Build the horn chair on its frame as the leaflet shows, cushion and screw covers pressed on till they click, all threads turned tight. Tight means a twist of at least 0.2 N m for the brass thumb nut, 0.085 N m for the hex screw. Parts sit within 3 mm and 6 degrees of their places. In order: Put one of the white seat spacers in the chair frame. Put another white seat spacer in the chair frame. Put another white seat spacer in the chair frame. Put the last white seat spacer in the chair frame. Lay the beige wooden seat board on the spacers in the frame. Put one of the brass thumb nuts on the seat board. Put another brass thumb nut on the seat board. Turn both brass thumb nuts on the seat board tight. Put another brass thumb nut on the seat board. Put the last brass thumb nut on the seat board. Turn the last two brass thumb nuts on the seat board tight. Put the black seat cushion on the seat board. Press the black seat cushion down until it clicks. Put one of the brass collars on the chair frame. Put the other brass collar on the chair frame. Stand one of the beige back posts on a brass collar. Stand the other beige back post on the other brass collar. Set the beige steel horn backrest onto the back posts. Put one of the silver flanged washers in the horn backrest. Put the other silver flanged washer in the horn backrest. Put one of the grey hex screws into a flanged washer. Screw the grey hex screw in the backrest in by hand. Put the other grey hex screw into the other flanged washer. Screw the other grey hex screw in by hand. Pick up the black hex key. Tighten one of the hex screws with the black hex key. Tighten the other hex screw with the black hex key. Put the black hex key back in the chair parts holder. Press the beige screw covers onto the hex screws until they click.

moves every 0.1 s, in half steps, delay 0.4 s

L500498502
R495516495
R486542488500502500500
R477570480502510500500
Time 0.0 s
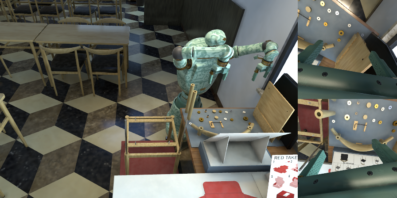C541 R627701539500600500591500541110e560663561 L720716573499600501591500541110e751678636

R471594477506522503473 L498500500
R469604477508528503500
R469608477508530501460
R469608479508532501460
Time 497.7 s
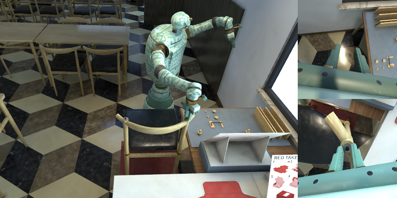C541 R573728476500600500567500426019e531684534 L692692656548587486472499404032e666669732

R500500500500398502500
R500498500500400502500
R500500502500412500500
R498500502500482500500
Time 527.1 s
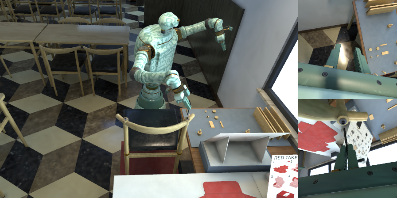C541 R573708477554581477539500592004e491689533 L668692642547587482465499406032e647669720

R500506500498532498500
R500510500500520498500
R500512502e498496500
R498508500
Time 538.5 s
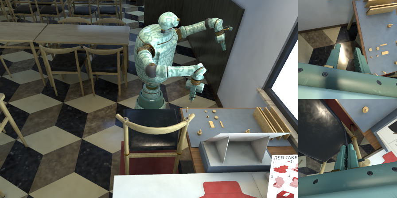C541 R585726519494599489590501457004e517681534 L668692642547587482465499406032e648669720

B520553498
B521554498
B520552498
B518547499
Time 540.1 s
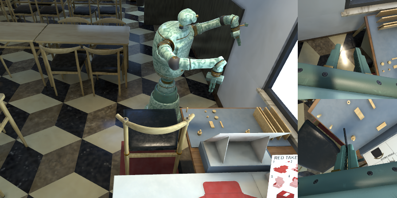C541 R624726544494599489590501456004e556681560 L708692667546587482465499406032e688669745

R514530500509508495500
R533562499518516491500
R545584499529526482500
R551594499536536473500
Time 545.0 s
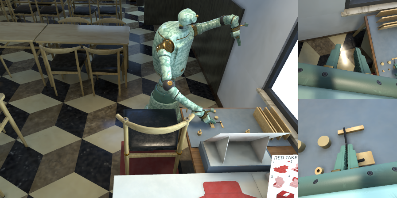C541 R651803541579561504505500400019e552737572 L708692667547587482465499406032e688669745

R500468500 L497492495500512500500
R502440502500498500523 L495492491500526500504
R504420515501490506500 L492510487500542500500
R507412531500478512500 L491536480500554500500
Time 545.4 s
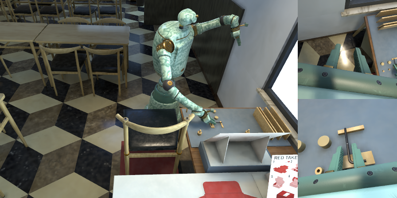C541 R651803541579561504505500400021e551737572 L708692667546587482464499407040e688669745

R512426556497462520500 L490566472500556500500
R515446577494452525500 L487588468500554498500
R521460592492452525500 L485600467500546498500
R524470599493456519500 L486602472498534500500
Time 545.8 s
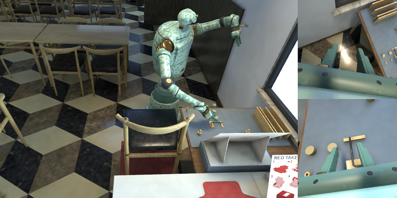C541 R652787545576565510513500401044e548726565 L706695663539587469439499421044e690676746

R521480586496468514500 L487584478498520500500
R517488565497480508500 L490560484500510500500
R509492534 L493532491500506500500
R502498510
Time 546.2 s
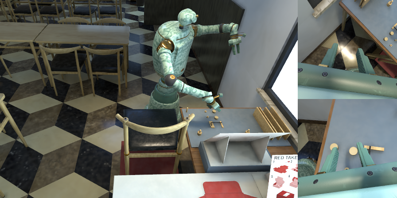C541 R656778563557577528545499411044e556718563 L703716656527587458416500446044e691692748

hold
hold
hold
B502501497
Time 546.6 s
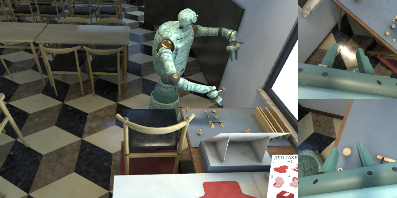C541 R658777571552579532553500415044e560717564 L702724654525587456413500451044e691698747

B506503493
B509505488
B513506483
B516507479
B519509475
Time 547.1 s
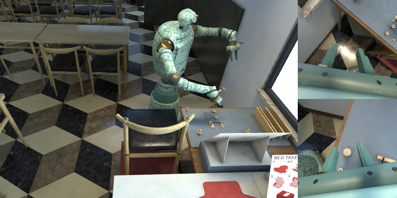C541 R658776571552579532552500415044e560717563 L702724653524586456413500451044e693698746

B522510472
B523510470
B524511469
B524511469
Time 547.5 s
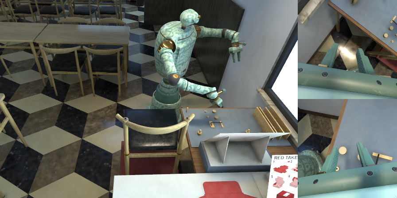C541 R658777565554579529547500412044e559717563 L706724645522587455410500456044e703698736

B524511469
B523511470
B522510472
B519509476
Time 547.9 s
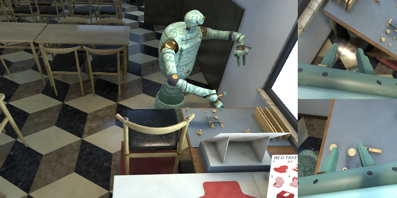C541 R657777554557579524539500408044e558717561 L712724629518587453407500464044e718698721

B516507479
B512506483
B509504489
B505502494
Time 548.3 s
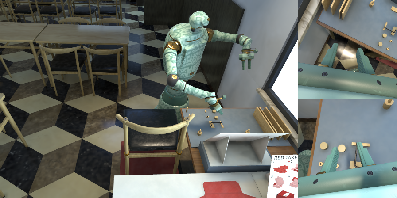C541 R655777544558579519531500405044e557717560 L717724614514587452404500473044e729698706

hold
R498498502
hold
hold
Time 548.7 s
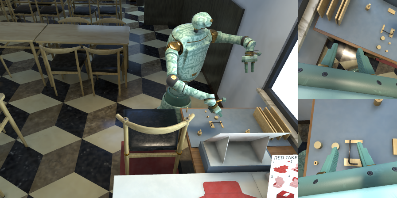C541 R653777540559579516527500404044e556717560 L718724607511587451403500477044e734697699

hold
hold
R506498515500498502500 L495522479500504500500
R511498532499494504500 L492550456500510500500
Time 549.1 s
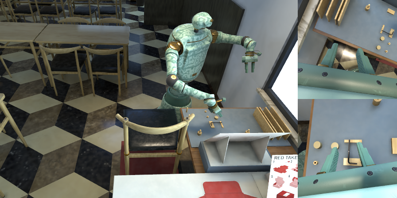C541 R653777539559579516527500404044e556717560 L718724607511587451403500477044e734698699

R518502545497486506500 L491574438500516500500
R520508556497478508500 L488588429500522500500
R520522558496472512500 L486598429498526500500
R517536551494468513500 L487604435498528500500
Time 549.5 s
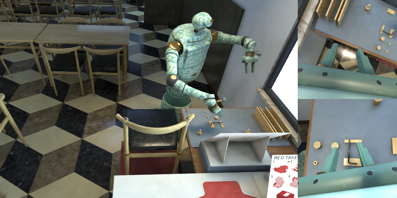C541 R654777542558580517528500404044e557717559 L717727604510587451402500479044e733701695

R510548538494472511500 L490608446498528500500
R505550523497480508500 L492606456498526498500
R500542512499490504500 L494590473498518498500
R499530506 L496568487498508500500
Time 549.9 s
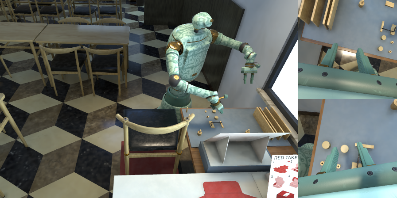C541 R658780553549584524544500410044e564718560 L715747589501587451400499496044e728713685

R500514502498500500500 L498538498
R500502500
hold
hold
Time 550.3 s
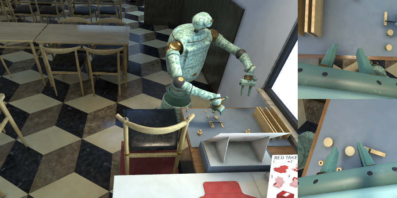C541 R659790557542587528555501417044e569723562 L714768581494587451401500512044e723723680

R498520500
R498538498
R498542500
R498534498
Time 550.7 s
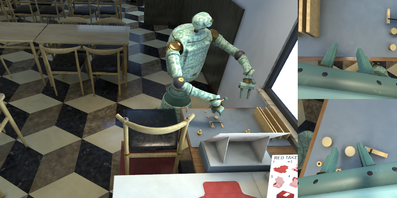C541 R659791557542587527555500417044e569723562 L713771581494587451401500512044e723724680

R498530500500500500500
R500524500
hold
R500504502500500500460
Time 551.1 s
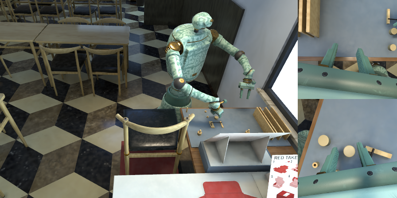C541 R659799557542587528555500417044e571727564 L713771581494587450401500512044e723724680

R498500500500500500460
R498498500500500500460
R500498500500500500490
R500494502498500500490 L494500499
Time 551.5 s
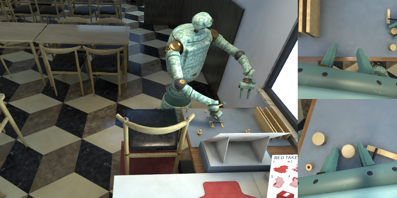C541 R659803557542586528555500417044e573729566 L714771581494587450401500512044e723724680

R500476502500500500490 L472500496500502500500
R498454500500498500500 L446504494
R492438499500486500500 L422520492500504500500
R488432500500474500500 L404536490500506500500
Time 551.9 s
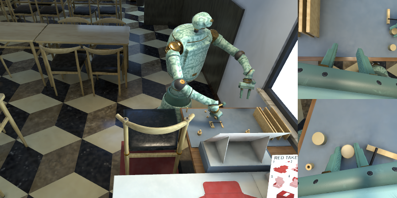C541 R659803557542587528555500417030e572729565 L713771581494587450401500512044e723724680

R480444499502462500500 L395544486500506500500
R470462498502452500500 L395542484498506500500
R455478491500450502500 L393536486500506500500
R441492487500452502500 L393530486500506500500
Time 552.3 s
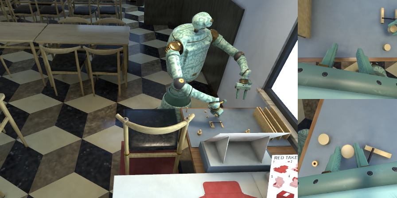C541 R658793557540587530561499421030e570723562 L700774579492587451401500515044e719728676

R428510481502462500500 L391524484500506500500
R422526478502476500500 L397520483500506500500
R434528480 L421524486
R456522485500496502500 L453530493498502500500
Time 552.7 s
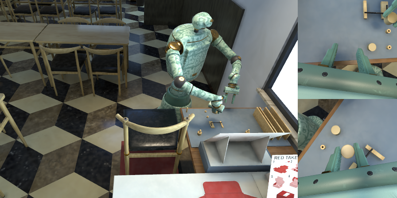C541 R650785555528587541584499445030e570721561 L677783576490587451402500519044e710735668

R479512495 L480520499
L496506499
L500500500
hold
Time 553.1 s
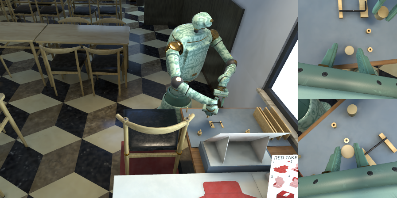C541 R636790551521586546591500458030e564722561 L658789573489587452403500522044e701739662

L500502502
L500522502
L500542500
L500546500
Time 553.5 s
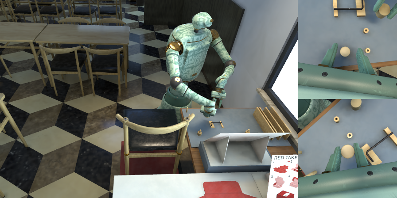C541 R634791550520587546591500459030e563723561 L657791573489586451403500523044e700739662

L500540500
L498532500
L500526500500500500500
L500516502
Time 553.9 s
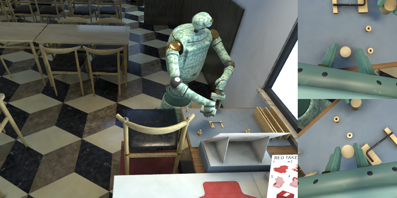C541 R634791550520587546591500459030e563723561 L657798573489586451403500523044e698742662

L500504502500500500460
L500498502500500500460
L500498500500500500460
L500500500500500500490
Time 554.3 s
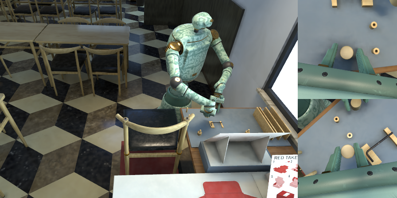C541 R634791550520587546591500459030e564723561 L657804572489587451403500523044e696743663

R500498502498496498500 L500496500500500500490
R499494506493478493500 L500482502500500500490
R496488512486454486500 L500466502
R496480516479432479500 L501450504
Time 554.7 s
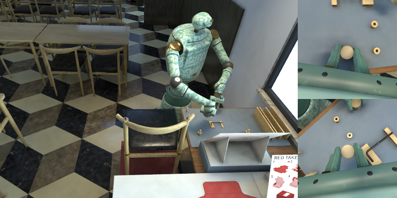C541 R634791550520587546591500459030e564723561 L657804572489587451403500523029e696743662

R494476515475418476500e493486495 L505438507
R492474513475412478500 L514432512500498500500
R493474509475410478500 L521432519500496500500e532480513
R493474507475408480500 L528438528502496500500e536482519
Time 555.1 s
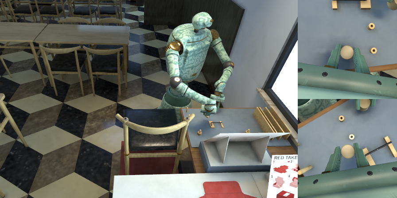C541 R633789552516589542599487490030e562722561 L657797573489586451403500523029e698741662

R493472505474408482500 L534440531502494500500
R493470503476408484500 L539444536500492500500
R494470501476408486500 L542450541500492500500
R494468497475408488500 L544454541500492500500
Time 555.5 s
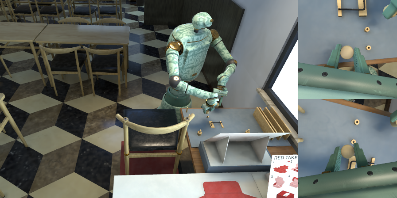C541 R632783554506595532579476557030e561720560 L661783577490586451402500521029e705737665

R495466495475408490500 L544456541502492500500
R497464495475406494500 L546458543502492500500
R499462496472406496500 L548462546500492500500
R499460494472408500500 L549464548500492500500
